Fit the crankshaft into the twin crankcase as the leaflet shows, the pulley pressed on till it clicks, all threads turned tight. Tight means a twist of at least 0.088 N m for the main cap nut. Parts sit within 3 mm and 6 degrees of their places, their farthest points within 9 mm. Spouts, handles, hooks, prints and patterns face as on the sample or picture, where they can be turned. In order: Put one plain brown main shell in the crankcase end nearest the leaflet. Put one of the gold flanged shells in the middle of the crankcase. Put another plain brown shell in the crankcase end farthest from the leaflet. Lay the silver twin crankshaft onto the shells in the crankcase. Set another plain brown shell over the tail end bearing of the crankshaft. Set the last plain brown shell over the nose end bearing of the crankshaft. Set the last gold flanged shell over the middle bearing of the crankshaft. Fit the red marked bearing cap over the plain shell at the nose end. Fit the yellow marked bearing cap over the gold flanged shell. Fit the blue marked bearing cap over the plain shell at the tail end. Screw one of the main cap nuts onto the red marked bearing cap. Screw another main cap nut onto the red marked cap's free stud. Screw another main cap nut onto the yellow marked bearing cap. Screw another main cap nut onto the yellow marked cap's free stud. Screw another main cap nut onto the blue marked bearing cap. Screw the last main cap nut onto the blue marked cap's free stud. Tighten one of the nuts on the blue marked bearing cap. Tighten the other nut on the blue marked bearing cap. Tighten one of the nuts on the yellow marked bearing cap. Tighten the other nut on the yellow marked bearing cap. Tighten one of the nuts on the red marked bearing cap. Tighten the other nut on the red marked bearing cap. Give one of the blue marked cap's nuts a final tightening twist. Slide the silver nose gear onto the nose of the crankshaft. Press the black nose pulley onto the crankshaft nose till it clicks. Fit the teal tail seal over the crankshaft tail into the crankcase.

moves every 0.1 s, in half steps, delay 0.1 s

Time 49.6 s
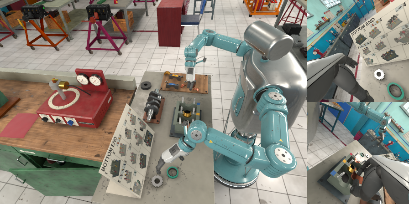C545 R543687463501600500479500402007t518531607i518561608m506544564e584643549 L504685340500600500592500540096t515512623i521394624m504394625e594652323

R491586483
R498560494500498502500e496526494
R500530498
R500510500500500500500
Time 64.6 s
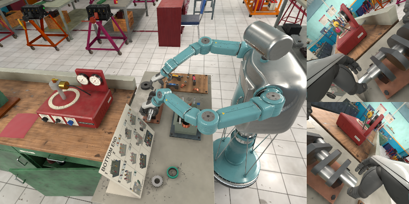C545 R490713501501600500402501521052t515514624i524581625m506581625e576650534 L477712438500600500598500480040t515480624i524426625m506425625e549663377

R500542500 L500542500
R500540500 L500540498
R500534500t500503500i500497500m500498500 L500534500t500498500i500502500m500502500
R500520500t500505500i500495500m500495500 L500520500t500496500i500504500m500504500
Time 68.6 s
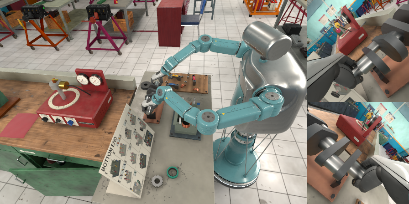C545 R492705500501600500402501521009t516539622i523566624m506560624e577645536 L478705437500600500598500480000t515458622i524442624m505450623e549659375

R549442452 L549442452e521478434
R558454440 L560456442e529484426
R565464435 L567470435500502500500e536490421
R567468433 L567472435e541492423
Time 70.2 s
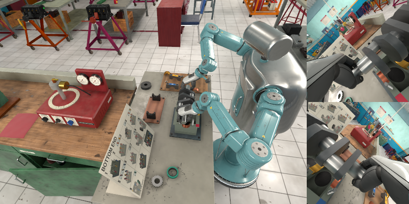C545 R543693467501600500402501521009t515539622i523566624m506560624e581627532 L529693404501600500598500479000t516458622i524442624m505450623e580654330

R506522500 L506524502e506508496
R504518500500500504500 L504518502500500504500e504506498
R504508502 L504506502e502504498
L504494500e502500498
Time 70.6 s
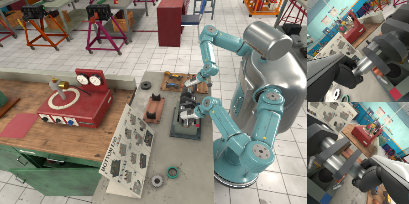C545 R544700467499600501402499521009t515539622i523566624m506560624e579630531 L531700403499600500598501480000t516458622i524442624m505450623e582656329

Le500498500
hold
hold
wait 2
R508494499500502500500 L500494502500504500500
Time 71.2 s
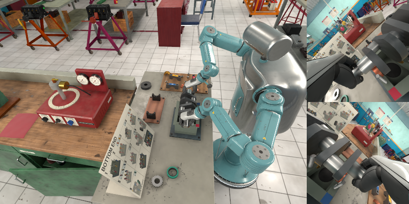C545 R544701467499600501402498521009t515539622i523566624m506560624e579630531 L531701403498600501598502480000t516458622i524442624m505450623e582656329

R512500497500506498500 L496500502498508498500
R514504497500508498500 L496504502498510498500
R512504497498508498500 L498504502500508498500
R512506499 L500506502
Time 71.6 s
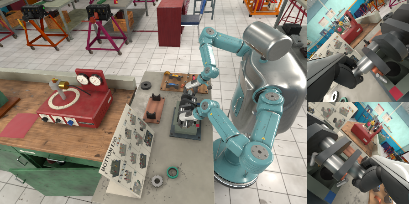C545 R546704466500600500403500525009t515539622i523566624m506560624e578632529 L529703403500600500597500475000t516458622i524442624m505450623e582657329

R506504500e497502492 L504506502
R500500502500496502500e498500494 L506502502498498502500
R498498502500494502500e502494504 L510498499500496502500
R496496504500492502500 L514496499500492502500
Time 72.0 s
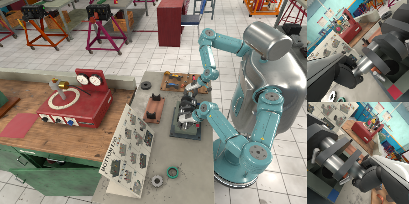C545 R546707466501600500403501525009t515539622i523566624m506560624e577634529 L530707403501600499597499475000t516458622i524442624m505450623e582658329

R494494502500490502500 L514494499500490502500
R496498502 L512498499
R500502502500496500500 L508504501
R504506500 L504508500
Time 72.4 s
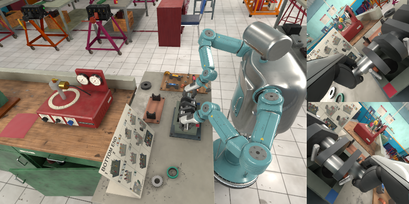C545 R545709467501600500402501521009t515539622i523566624m506560624e577635530 L531709403501600500598499480000t516458622i524442624m505450623e582659329

R506508500500500502500 L502510502
R506510500500502502500 L500512502500502502500
R504510500 L500512502
R504510500 L502510500
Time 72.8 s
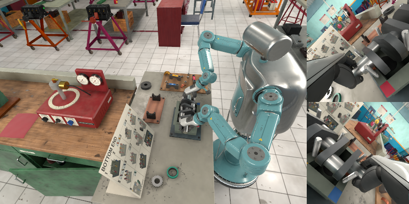C545 R545715467501600499402501521009t516539622i523566624m506559624e576638530 L531714403501600500598499479000t516458622i524442624m505450623e582660329

R504508500 L504508500
L504500500
R504490500
hold
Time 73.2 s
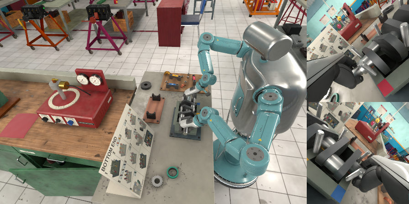C545 R545718467501600499402501521009t516539622i523566624m506559624e576640529 L531717403500600500598500479000t516457622i524442624m505450623e582662329

hold
R504504500t502516494i499492498m500494497 L504506500t502484493i498508497m500507496
Rt500499500i500499500m500499500 Lt500501500i500501500m500501500
R504502500i500501500m500501500 Li500499500m500499500
Rt500498500i500501500m500502500 Lt500502500i500499500m500499500
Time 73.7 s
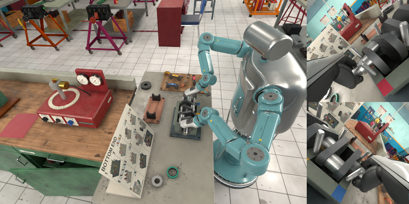C545 R545718467500600499402500521010t516539622i523567624m507560624e576641529 L531717403499600500598501479000t516458622i524441624m506449623e582662329

Rt500499500i500501500m500502500 L504502500t500501500i500498500m500498500
Rt500498500i500502500m500503500 Lt500502500i500497500m500497500
Rt500487502i500509501m500511501 L502500500t500510501i500490500m500486500
Rt500480502i500518500m500517501 Lt500517502i500483500m500480501
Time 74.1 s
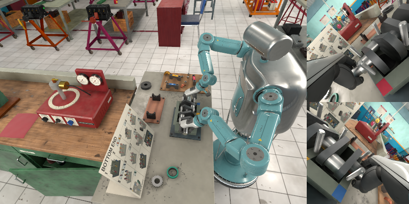C545 R545718466500600499402501521015t515537622i523570625m506562624e576641529 L531718403500600500598500479003t515460622i524439624m506447623e582662330

Rt500480502i500519500m500516501 Lt500517502i500486501m500482502
Ri500509500 Li500494501
Rt500493500i500499500 Lt500506501i500501501m501496501
Ri500494500 Lt500503500
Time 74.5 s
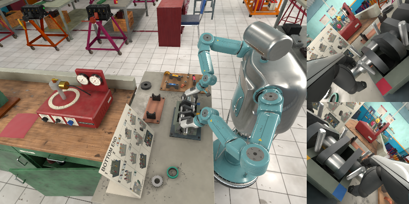C545 R546718466501600500402501521053t515516624i524588625m507580625e576641529 L532718403500600500598500479037t515477624i524423625m506427625e582662330

Ri500494500
Lt500501500
hold
hold
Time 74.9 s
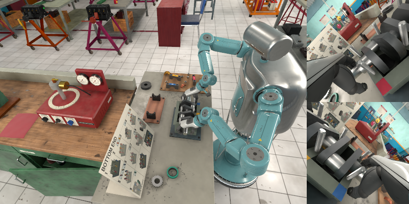C545 R546718466501600500402501521053t515513624i523581625m507581625e576641529 L532718403500600500598500479040t515480624i524426626m507426625e582662330

hold
R500480500e504480500 L500482500e498486502
R500458500 L500462500
R500444500 L500448500
R500440500 L500446502
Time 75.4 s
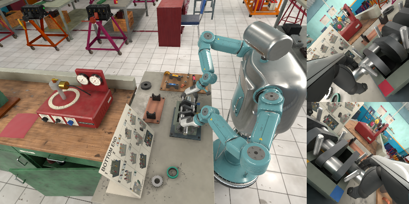C545 R545714466500600499402501521053t515513624i523581625m507581625e576637529 L532714403500600500598500479040t515481624i524426626m507426625e582660329

R500432500i500499500 L500452502
R500430500 L500460500
R500440500e514464505 L500476500
R500454500e512470501 L500490500
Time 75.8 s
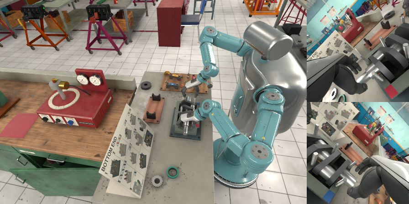C545 R546700466500600499402501520053t515513624i523581625m507581625e579630531 L532704404500600500598500479040t515481624i524426626m507426625e582657329

R500474500
R500488500
hold
hold
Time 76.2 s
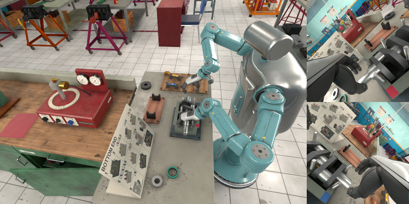C545 R546694466501600499402501521053t515513624i523581625m507581625e581626532 L532703404500600500598500479040t515481624i524426626m507426625e582657329

hold
Rt500499500i500501500m500499500
Rt500494501i499507501m499490497
Rt500485501i496516501m498471480
Rt500479499i494520499m499465461
Rt500481498i494517498m501475456
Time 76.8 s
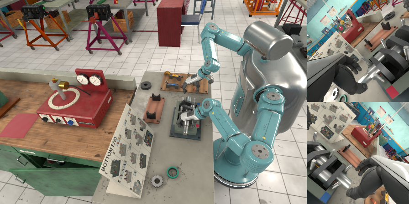C545 R546694466501600500402501521056t515507625i522588626m505569620e581626532 L532703404500600500598500479040t515481624i524426626m507426625e582657329

Ri495510498m501490472
Rt500494499
Rm500500495
hold
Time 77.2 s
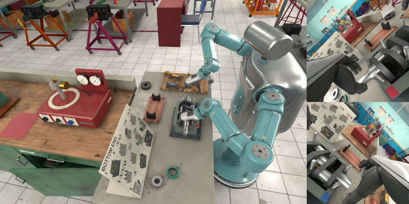C545 R546694466501600500402501521071t515488623i516605624m506543578e581626532 L532703404500600500598500479040t515481624i524426626m507426625e582657329

hold
R499490520500506500500t500505501i500494501 L495482490500498500500
R497484544500514500500t500511501i500488501 L490462479500494500500
R498488576500524500500t500512501i500488500 L481452455500486500500
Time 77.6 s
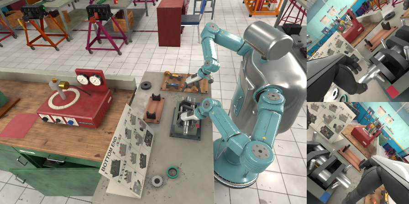C545 R546693468501600500402501522069t515489623i515602625m506544575e581626533 L531701403500600500598500479040t515481624i524426626m507426625e582656329

R497500600500530500500t500511500e531496564 L471456432500480500500
R496522611502534500500t500510494i500493490e529508564 L464464418500476500500
R496542609502534500500t500512487i500489483e525524562 L462470413500474500500
R496558605500532500500t501512484i501489484e522534557 L461478409498474500500
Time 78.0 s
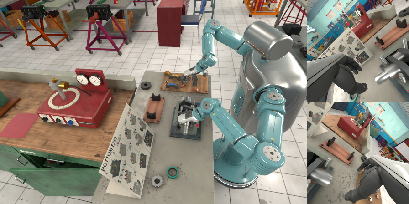C545 R545693487500600499409500542047t515504624i515588624m506544575e587626545 L526692390500600500600500492040t515481624i524426626m507426625e588654326

R495568603500532500500t501509487i501490490e522536553 L461484409498474500500
R497572598502530500500t501511493i501491497 L461486409500474500500
R497574594502528500500t499503499i500499499m500500499 L459488409500474500500
R497574590502528500500t500511497i501491497m500500497 L459490409498474500500
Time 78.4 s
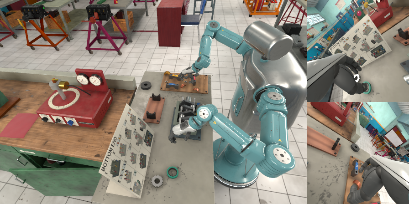C545 R544707509500600499421501562026t517518607i516574608m506544575e592634557 L517688371500600500599500512040t515481624i524426626m507426625e594653323

R496568585500526500500t500502499i500497500m501500500 L459492409498474500500
R497552566500520500500t501502499m500500501e516526523 L461492409500474502500
R497534546502514500500t501499500 L464492414500476502500
R500516522502508502500t500501499i500497499m500499500 L471490432498480500500
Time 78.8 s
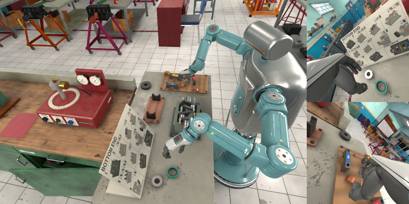C545 R543721527501600499434501575018t517524606i517569607m506544574e596643564 L509686351500600500595499531040t515481624i524426626m507426625e595653323

R501506508t501509497i502490496m500500497 L481492455498486500500
R500502500500500500500t500501500i500499500m500500499 L490494477
Rt500499501i499504501m500500501
R500498498 L498500498
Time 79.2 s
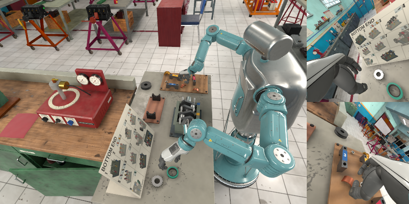C545 R543723530500600500437500577010t517528604i518563605m506544572e596644565 L504684340500600500591500540040t515481624i524426626m507426625e593653323

hold
L500500500
hold
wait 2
R500512502
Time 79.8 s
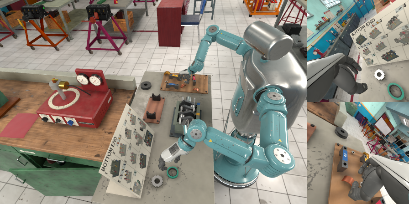C545 R543723530500600500436500577017t517525606i517570607m506543574e596644565 L504684340500600500591500540040t515481624i524426626m507426625e593653323

R500524502
R500530500500502500500
R500526500
R500522500
